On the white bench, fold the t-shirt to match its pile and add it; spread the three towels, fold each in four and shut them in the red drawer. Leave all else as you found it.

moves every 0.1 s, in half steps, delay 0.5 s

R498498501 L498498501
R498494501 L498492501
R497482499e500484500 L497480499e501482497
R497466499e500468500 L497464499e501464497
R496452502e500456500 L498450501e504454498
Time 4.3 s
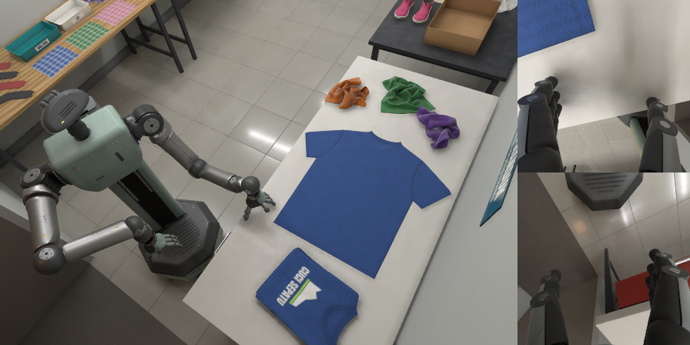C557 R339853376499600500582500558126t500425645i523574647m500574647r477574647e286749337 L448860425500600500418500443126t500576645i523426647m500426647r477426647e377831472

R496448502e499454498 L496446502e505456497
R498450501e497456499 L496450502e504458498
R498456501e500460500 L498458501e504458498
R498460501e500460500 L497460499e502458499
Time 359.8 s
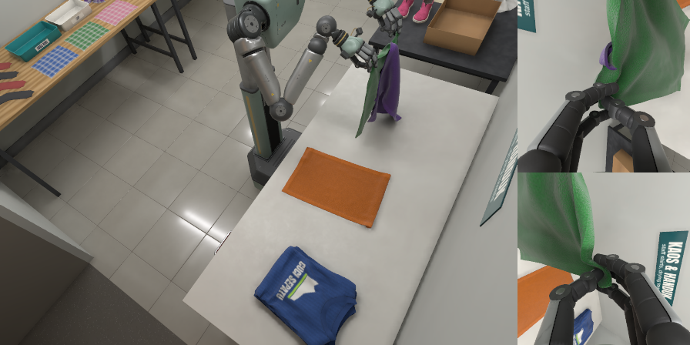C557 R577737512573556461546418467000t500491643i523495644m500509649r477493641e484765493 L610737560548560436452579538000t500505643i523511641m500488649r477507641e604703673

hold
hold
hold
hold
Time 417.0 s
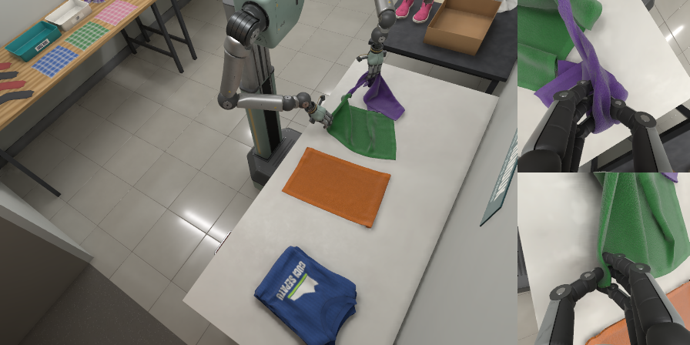C557 R540851539552585504574458447001t500491643i523505648m500510649r477493641e422782533 L605825594498600498489501599000t500506642i523485652m500488650r477507643e604722661

L524490525
Ri500481491 L525488526
R483508485 L527488525
L527486525503500498500
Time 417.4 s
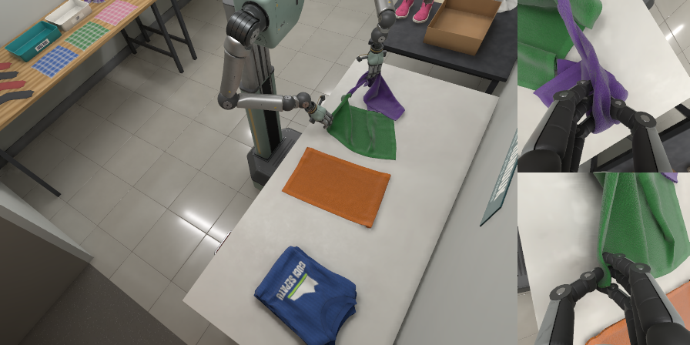C557 R541850539552585505574458447001t500491643i523506649m500510649r477493641e422782533 L606825595499600499489501599000t500506642i523485652m500488650r477507643e604721662

Rm500480491r500499500 L528486527
L532486529
L533486531
L533484531
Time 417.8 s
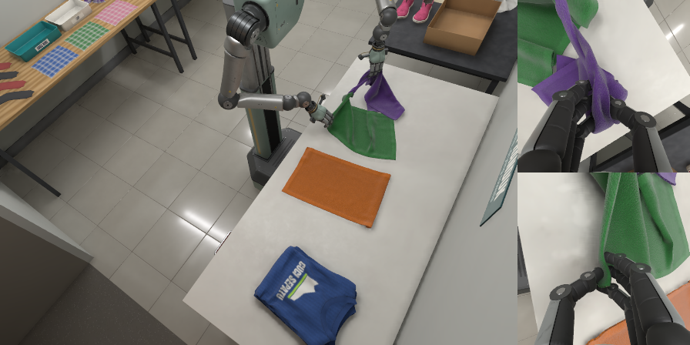C557 R541850540553585505574458447001t500491643i523508650m500510649r477493641e423783533 L608824597499600499489501599001t500506642i523482653m500488650r477507643e604721664

L533484531
L530486530
hold
hold
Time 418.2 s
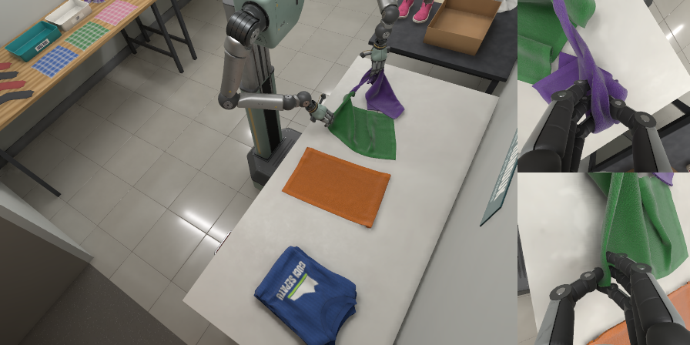C557 R542849540553584506573457447001t500491643i523510650m500510649r477493642e423783533 L610823599498600498489502599001t500506642i523480653m500488651r477507643e603720666

hold
L529488528
L534486532
L537484533
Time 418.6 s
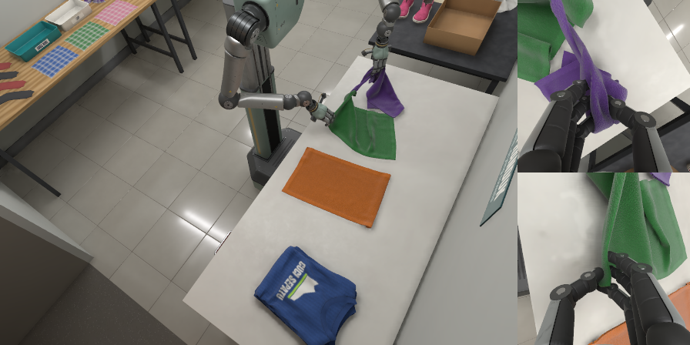C557 R543849541554584506573457447001t500492643i523511651m500510649r477493642e423783533 L612822600498600498490502599001t500506642i523478653m500487651r477507643e603719667

Ri500475488 L538482534
L535482534
Rm500479490 L537484535
hold
L525488526
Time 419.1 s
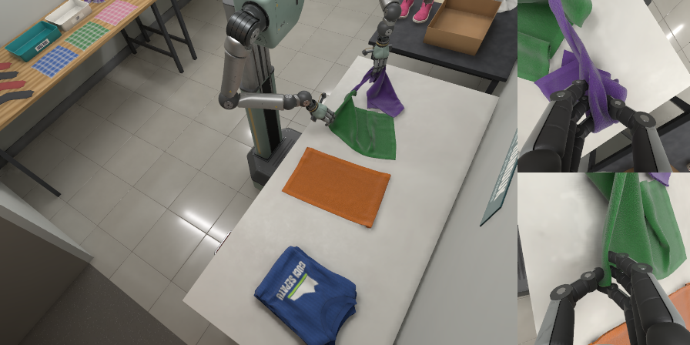C557 R543849541554584506573457447001t500492643i523512651m500510650r477493642e423783533 L613822601498600498490502599001t500505642i523478653m500487651r477506644e603719668

Lr500507496
hold
hold
L527486528
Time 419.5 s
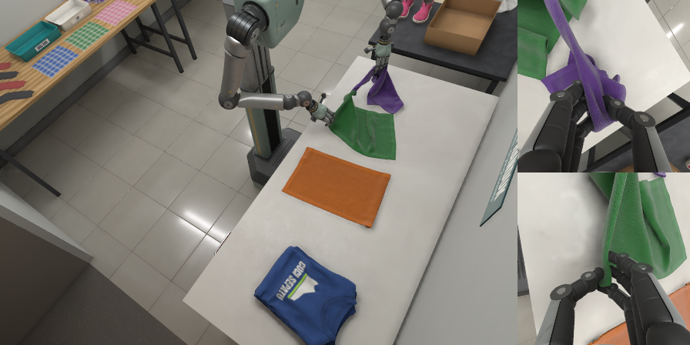C557 R543849541554584506573457447000t500492643i523512651m500511650r477493642e423783533 L615821603498600498490502599000t500504641i523477654m500487651r477505644e603718669

L532484532
L535482534
L537482535t500486492
L538482537
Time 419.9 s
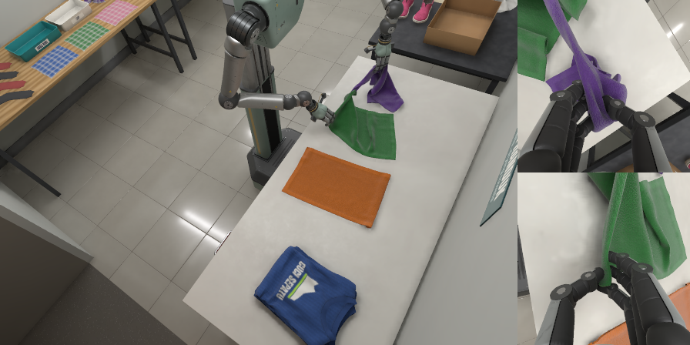C557 R543849541554584506573457447000t500492643i523512651m500511650r477493642e423783533 L615821603498600498490502599000t500504641i523477654m500487651r477506644e603718669

L538482537
L535484534i500539485
hold
Lm500527488
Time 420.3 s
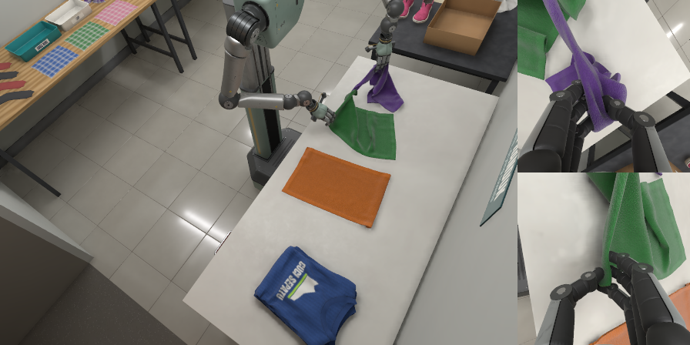C557 R543849542554584506573457448001t500492643i523513651m500511650r477493642e423783533 L617820605498600498490502600000t500504641i523475654m500486651r477505644e602717670

hold
hold
hold
hold
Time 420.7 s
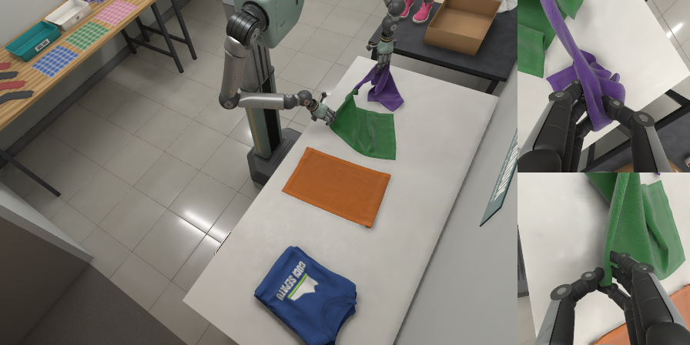C557 R543848542554584507573457448001t500493642i523514651m500511650r477493642e423783533 L618819606498600498490502600000t500503641i523474654m500485651r477503645e602717671

hold
hold
hold
hold
hold
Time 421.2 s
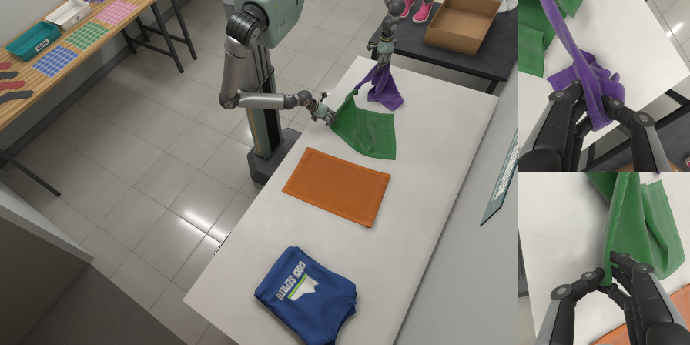C557 R543848542554584507573457448001t500493642i523514651m500511650r477493642e423783533 L618819606498600498490502600000t500503641i523474654m500485651r477503645e602717671

L518492519e501490502
L507496510e504490495
L501498502e503500491
L496500498e504502488
L492502496e504502488
L488502494
L487504492
Rr500499499 L485504489
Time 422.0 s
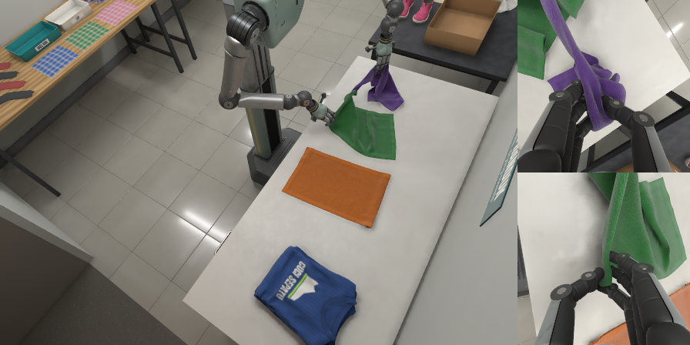C557 R542849541553584506574457448000t500493642i523512651m500511650r477493642e423783533 L616821603498600499490501599000t500503641i523476654m500485651r477503645e603717669

Ri500479490 L483504485
L480506485
L479508483
L479506483i500526488
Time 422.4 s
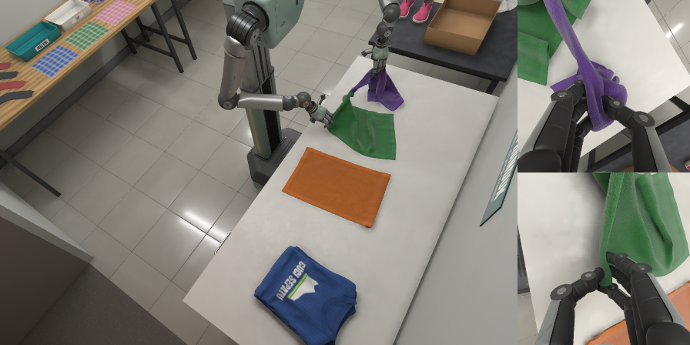C557 R541850539552585505574458447000t500493642i523508649m500511650r477493642e422783533 L611823599499600499489501599000t500503641i523481653m500486651r477503645e604719665

L486502490
Ri500484492
L499498503
hold
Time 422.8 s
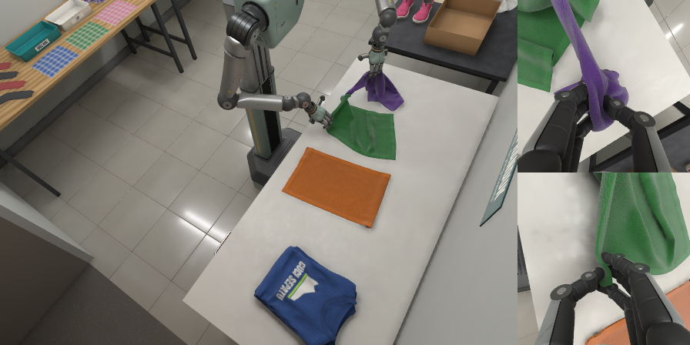C557 R540851538551586504574458447000t500493642i523504648m500511649r477493641e422782532 L606825595500600500489500599000t500504641i523489651m500487651r477504645e604722661

hold
hold
hold
hold
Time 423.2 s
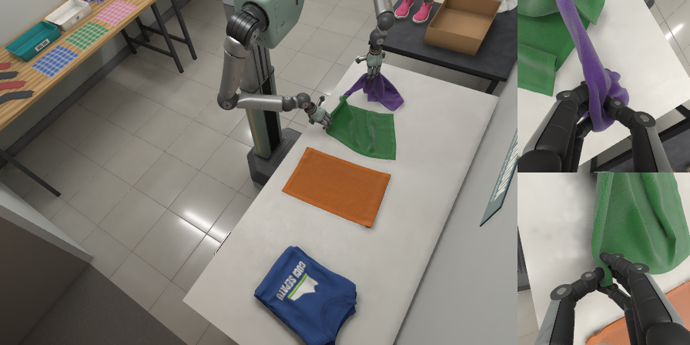C557 R539851538551586504574458447000t500493642i523503648m500511649r477493641e422782532 L604826593500600500489500599000t500504641i523492650m500487651r477504645e604722659

hold
hold
hold
R493504497497500502500 L492502506
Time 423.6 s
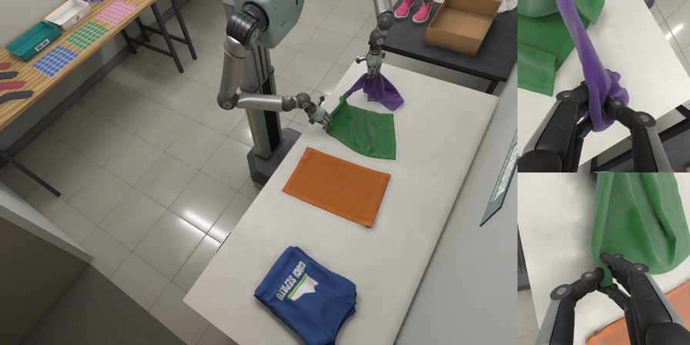C557 R539851538551586504574459447000t500493642i523503648m500511649r477493641e422782532 L604826593500600500489500599000t500504641i523492650m500487651r477504645e604722659

R492506498496500505500 L481508508
R492506498495502506500 L472514509
R493506500493502507500 L468514507i500521490
R491508501493502507500 L467516508
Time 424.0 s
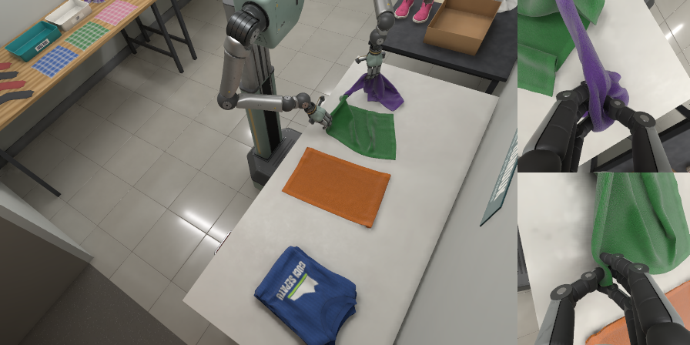C557 R539851538551586504574458447000t500493642i523503648m500511649r477493641e422782532 L604826593500600500489500599000t500504641i523492650m500487651r477504645e604722659

R491508501493500507500 L465516509500502500500
R493508500493500507500 L468514507
R494504499495502506500 L476510507
R494502499 L483506504
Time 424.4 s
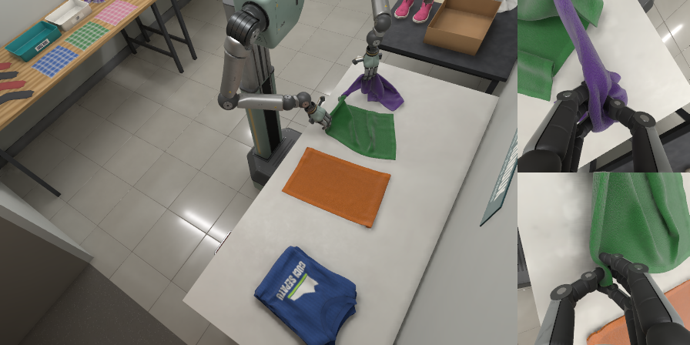C557 R539852538547588500575460448000t500493642i523501647m500511649r477493641e423783532 L599829594500600500489500599000t500504641i523493649m500487651r477504645e604724660

hold
hold
hold
hold
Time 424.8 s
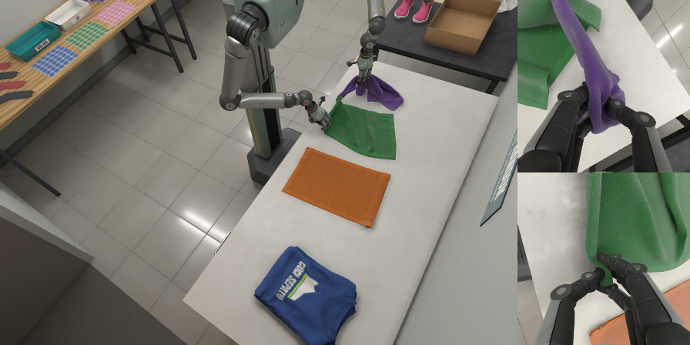C557 R538854538543590496576461449000t500493642i523499646m500511649r477493641e425783531 L593832596500600500490500599000t500504641i523494649m500487651r477504645e603727660

R497498499 L498502501
Re499510498 L498510501e502506496
Re497520499 L498518501e502516496
Re496528501 L498524501e501526497
Re497532502 L498528501e502532499
Re495536503 L498534501e502536499
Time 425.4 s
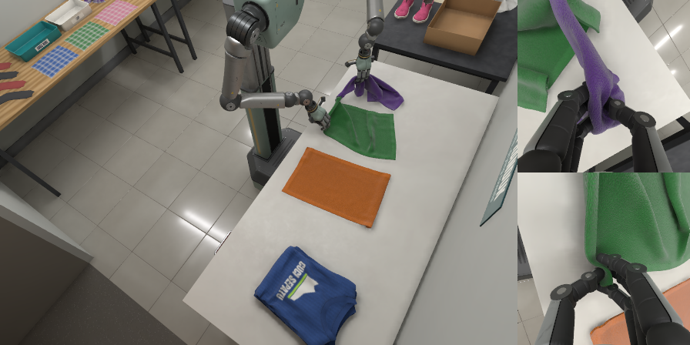C557 R537854538543590495577461449000t500493642i523499646m500511649r477493641e425783531 L592833596500600500490500599000t500504641i523495649m500487651r477504645e603727660

Re496538505 L498534501e500538500
Re497538507 L498534501e499538498
Re498536508 L497532502e501536497
Re500532510 L497528499e501530497
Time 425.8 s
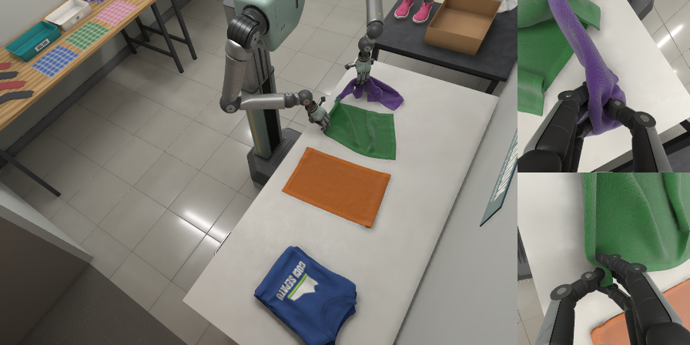C557 R537854538543590495577461449000t500493642i523498646m500511649r477493641e424789531 L592840596500600500490500599000t500504641i523496648m500487651r477504645e603733660

Re500524510 L497520499e501524497
R497502499 L498514501e501514497
R498500501 L498506501e499510498
Le499504498
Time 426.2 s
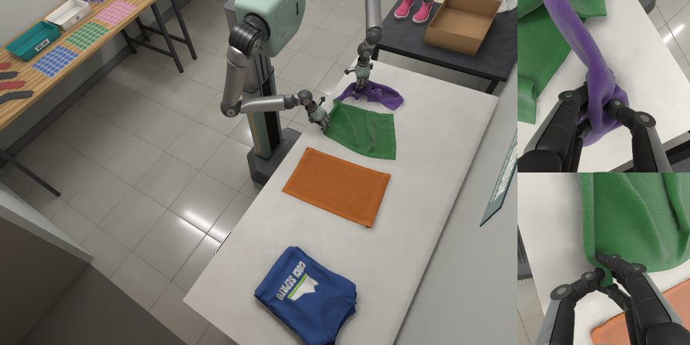C557 R537854538543590495576461449000t500493642i523498646m500511649r477493641e423796532 L592847596500600500490500599000t500504641i523497648m500487651r477504645e603741660

hold
hold
R497500499
hold
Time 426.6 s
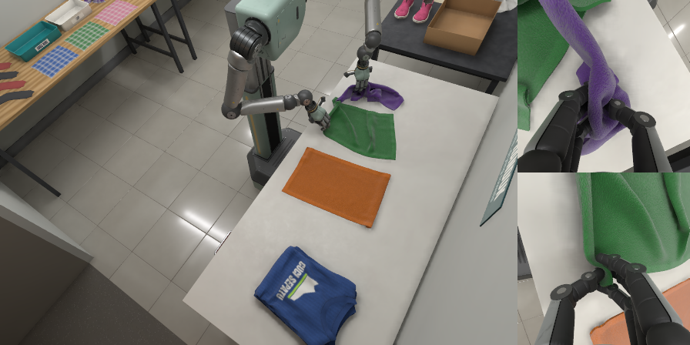C557 R537854538543590496577461449000t500493642i523498646m500511649r477493641e423800533 L592850596500600500490500599000t500504641i523497648m500487651r477504645e603744660

hold
Li500516492
Lt500496497i500505496m500514493r500497499
Lt500518503i500488499m500490497r500478502
Lt500531504i500465499m500478497r500458502
Lt500538504i500468499m500473496
Lt500533501i500474499
Lt500518500i500486499r500486499
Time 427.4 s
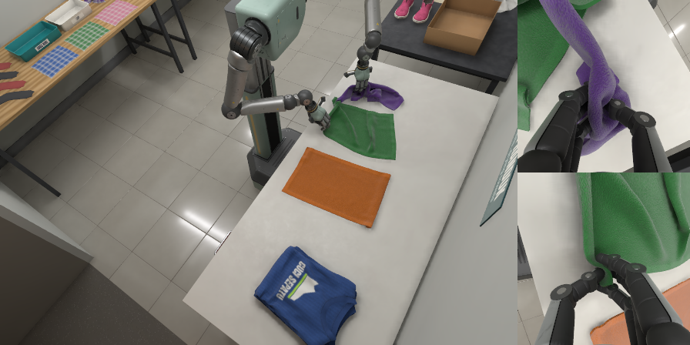C557 R537854538543590495577461449000t500493642i523498646m500511649r477493641e423800533 L592850596500600500490500599000t500504641i523497648m500487651r477504645e603744660

Ri500493496 Lt500507500
Li500497500m500498500r500496500
Lt500499500
hold
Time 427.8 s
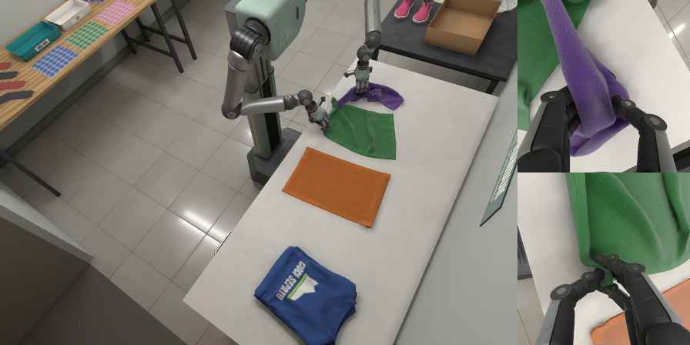C557 R537854538543590495577461449000t500493642i523495644m500511649r477493641e423800533 L592850596500600500490500599055t500536645i523465647m500464647r477466647e603744660

hold
hold
hold
hold
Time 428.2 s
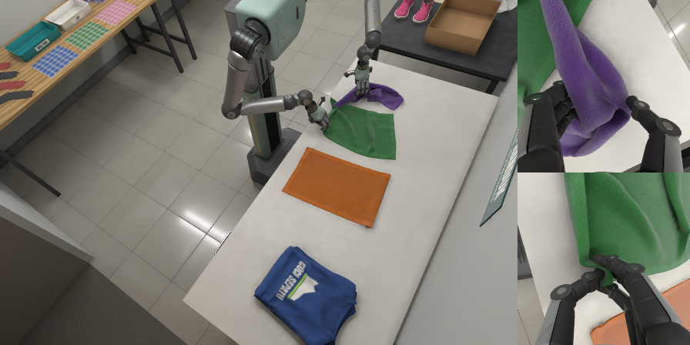C557 R537854538543590495577461449000t500493642i523495644m500511649r477493641e423800533 L592850596500600500490500599066t500543645i523459647m500459646r477459647e603744660

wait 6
L498486501
L499472503
L502462503500498500500
L501456504499494498500
L505450504496488498500
L509448503494484499500
L514448500493482497500
L519448499493482497500
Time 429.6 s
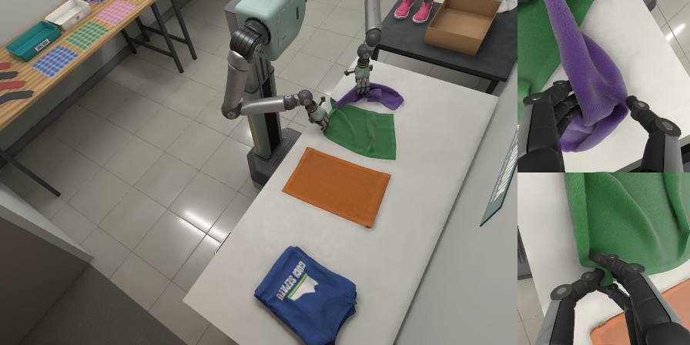C557 R537854538543590496577461449000t500493642i523495644m500511649r477493641e423800533 L593844597500600500489500599066t500543645i523459647m500459646r477459647e603742662

L520452498494482499500
L519454496494484499500
L519462496494486499500
L517468496494490499500
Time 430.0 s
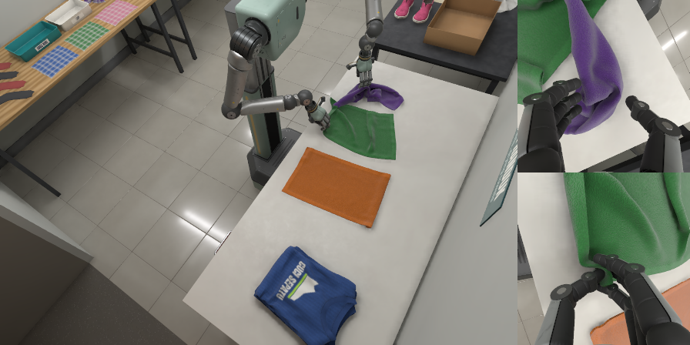C557 R537854538543590495577461449000t500493642i523495644m500511649r477493641e423800533 L595834597502600496478504598066t500543645i523459647m500459646r477459647e603737667

L508482497497494499500
hold
L499498498
hold
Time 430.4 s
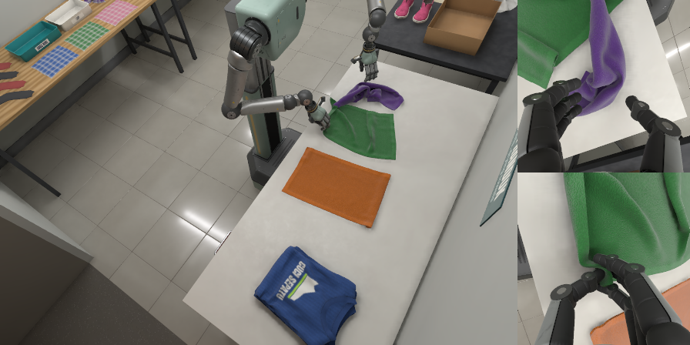C557 R537854538543590495577461449000t500493642i523495644m500511649r477493641e423800533 L600824596503600491466510594066t500543645i523459647m500459646r477459647e602733672

hold
hold
hold
hold
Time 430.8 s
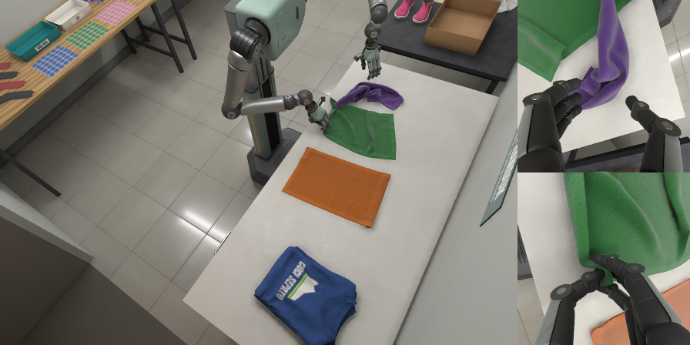C557 R537854538543590495577461449000t500493642i523495644m500511649r477493641e423800533 L601823596504599490464510593066t500543645i523459647m500459646r477459647e602732673

L496498498
hold
L497498499
hold
L499498498498498497500t500497500i500503500m500503500r500503500
L502498496493494493500t500495500i500505500m500505500r500505500
L503500493489492491500t500495500m500505500
L504500492485490489500t500495500i500505500m500505500r500505500e490498524
L504500492485490489500t500495500i500505500m500504500r500505500
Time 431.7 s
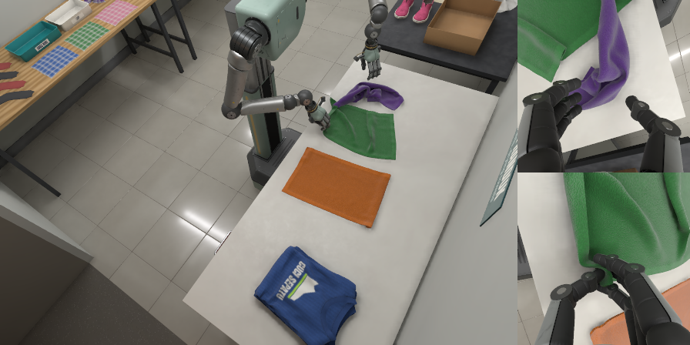C557 R537854538543590495577461449000t500493642i523495644m500511649r477493641e423800533 L601823596504599490465510593066t500543645i523459647m500459646r477459647e602732673

L506498491484488487500t500494500i500503500r500503500
L506500491484488487500t500499500i500501500m500501500
L508500490484490487500t500497500i500502500m500502500r500502500
L506502488483490485500t500500501i500501500m500501500r500501500
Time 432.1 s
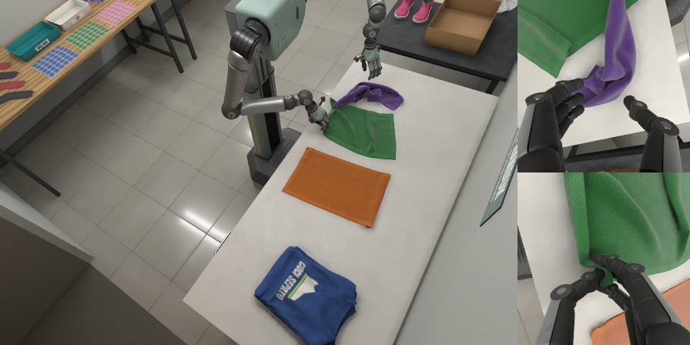C557 R537854538543590495577461449000t500493642i523495644m500511649r477493641e423800533 L603823594512598482460522589056t500538645i523464647m500464647r477464647e601732676

L506502488483488485500t500499500
L506502488483488485500t500501500
L509500489480486485500
L508500487480486485500
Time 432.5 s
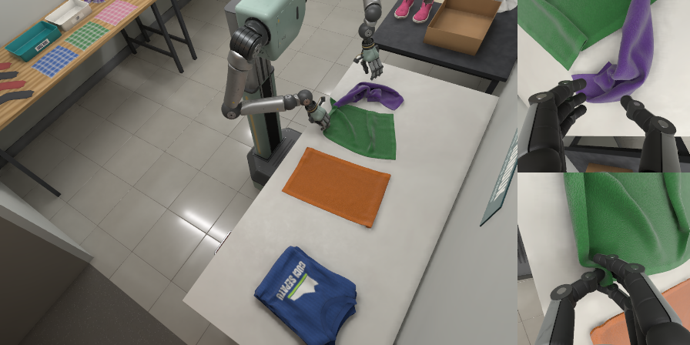C557 R537854538543590495577461449000t500493642i523495644m500511649r477493641e423800533 L605823592523593472456536582051t500535645i523467647m500466647r477466647e598733682

L508502487480488485500
L510502486479488483500
L510502486480486482500
L513502486481482484500
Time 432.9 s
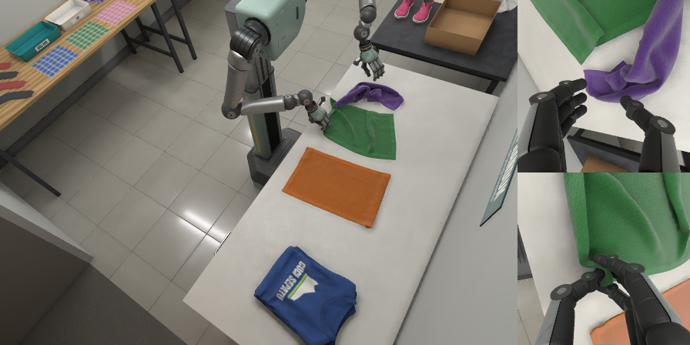C557 R537854538543590495577461449000t500493642i523495644m500511649r477493641e423800533 L608823589536585463452551571051t500535645i523467647m500467647r477467647e594735687

L514502485486474487500
L516502484490466492500e516530463
L515504480494464495500
L515504480495462496500
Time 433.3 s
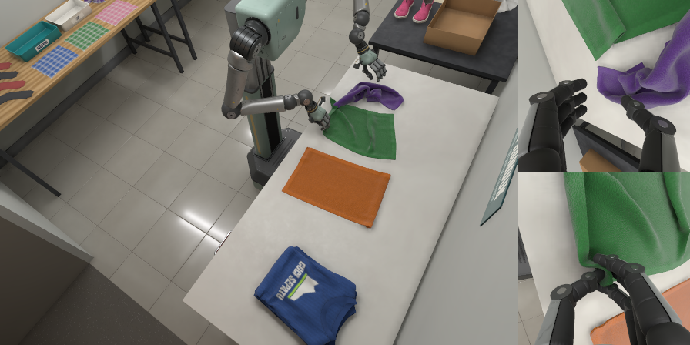C557 R537854538543590495577461449000t500493642i523495644m500511649r477493641e423800533 L611824586550574456453566558051t500535645i523467647m500467647r477467647e591739691

L515506480496462498500
L515506480495460496500
L515506480495462496500
L515506480495462496500
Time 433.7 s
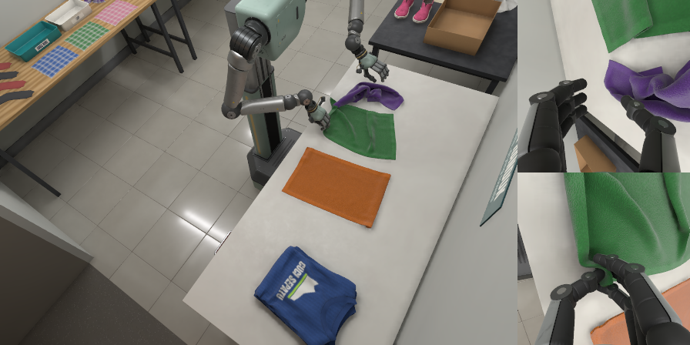C557 R537854538543590495577461449000t500493642i523495644m500511649r477493641e423800533 L615825583564569465444572541051t500535645i523467647m500467647r477467647e593745684

L516508481495460496500
L516506481495462496500
L516508481494464499500
L515508483495466506500t500499500
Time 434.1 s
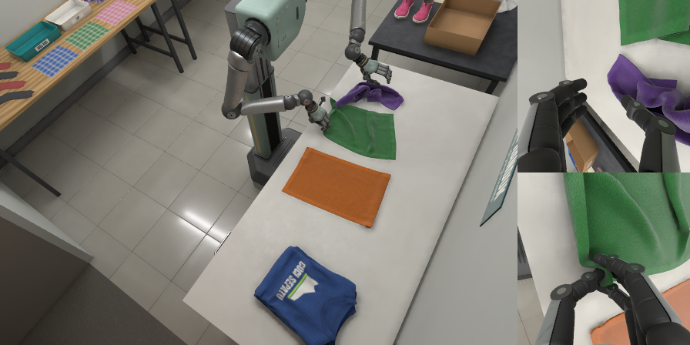C557 R537854538543590495577461449000t500493642i523495644m500511649r477493641e423800533 L619827579572567482436574520051t500535645i523467647m500467647r477467647e592759675

L513506484493472517500
L514506485491478523500
L515508487491478526500
L518508488490478524500
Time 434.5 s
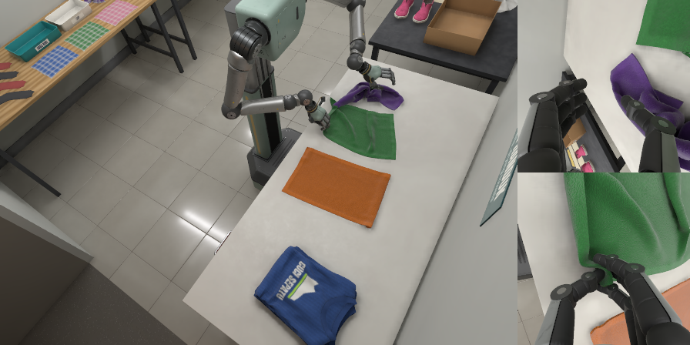C557 R537854538543590496577461449000t500493642i523495644m500511649r477493641e423800533 L623829576575566501434575498051t500535645i523467647m500467647r477467647e587772665

L516510489490478524500
L516510489490480524500
L515512490490480524500
L514512493491480523500
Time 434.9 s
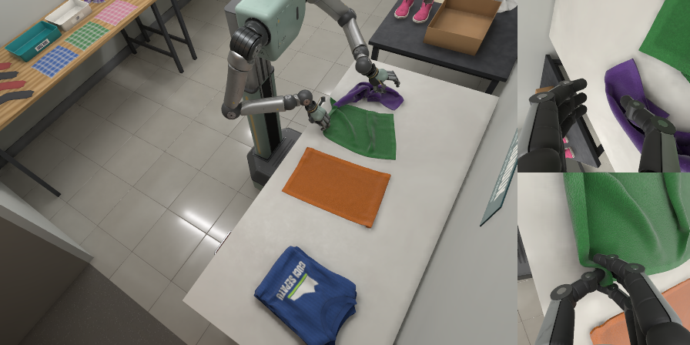C557 R537854538543590495577461449000t500493642i523495644m500511649r477493641e423800533 L626832573560579509423560480051t500535645i523467647m500467647r477467647e573788658

L514510493493480522500
L513512491493480522500
L512514492492482520500
L513512494492482520500
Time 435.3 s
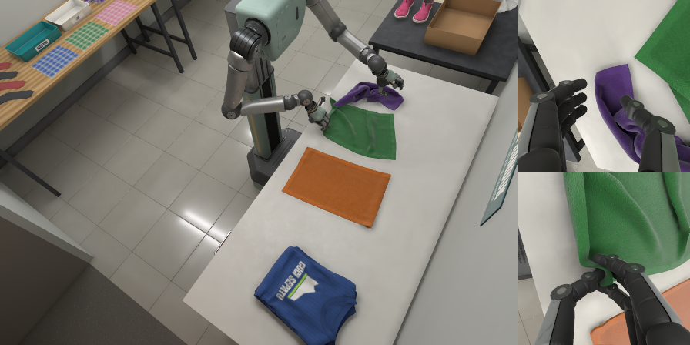C557 R537854538543590496577461449000t500493642i523495644m500511649r477493641e423800533 L629835571544589510418545466050t500535645i523467647m500467647r477467647e562797645

L511512495492482520500
L511512495494484519500
L509512496494486519500
L508510497495488513500
